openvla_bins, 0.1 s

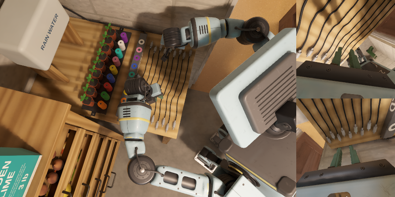R 134 -272 1011, 19 -13 97, -96 -25 15, 24. L 48 -4 974, 46 21 86, 86 -35 -38, 24. Base. Camera 1030, -5 -26 -96

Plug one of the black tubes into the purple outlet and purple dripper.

126 119 139 132 128 124 56 125 131 132 110 117 158 55 128 128 128
